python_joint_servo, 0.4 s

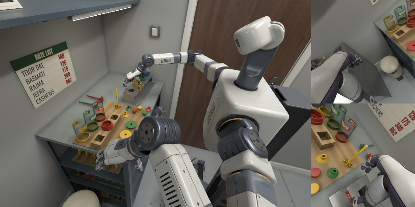R joints 82 64 -86 92 84 -50 3, 616 -330 1003, 1 -1 -100, 90 44 1, 73, tips 15 3 124, 24 91 125, 6 90 126, -10 41 65, -21 40 59. L joints 116 88 -92 140 -100 82 -127, 400 310 1142, 0 0 -100, -100 0 0, 96, tips 15 12 123, 21 -106 124, 4 -106 125, -13 -107 122, -28 -104 102. Torso joints 737. Base. Camera 265 548 1589, 15 -78 -61, -97 -25 7
right.servo_j([1.437, 1.115, -1.508, 1.610, 1.470, -0.865, 0.045])
right.gripper.move(0.073)
right.move_thumb(0.015, 0.003, 0.124)
right.move_index(0.024, 0.091, 0.125)
right.move_middle(0.006, 0.090, 0.126)
right.move_ring(-0.010, 0.041, 0.065)
right.move_little(-0.021, 0.040, 0.059)
left.servo_j([2.027, 1.534, -1.613, 2.437, -1.753, 1.428, -2.224])
left.gripper.move(0.096)
left.move_thumb(0.015, 0.012, 0.123)
left.move_index(0.021, -0.106, 0.124)
left.move_middle(0.004, -0.106, 0.125)
left.move_ring(-0.013, -0.107, 0.122)
left.move_little(-0.028, -0.104, 0.102)
torso.move(0.737)
base.move(0.000, 0.000, 0.000)

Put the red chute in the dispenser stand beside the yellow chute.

right.servo_j([1.453, 0.982, -1.530, 1.734, 1.282, -0.904, 0.357])
right.gripper.move(0.072)
right.move_index(0.024, 0.090, 0.125)
right.move_middle(0.006, 0.091, 0.126)
right.move_ring(-0.010, 0.041, 0.066)
right.move_little(-0.021, 0.039, 0.060)
left.servo_j([2.032, 1.531, -1.608, 2.434, -1.745, 1.434, -2.226])
torso.move(0.735)
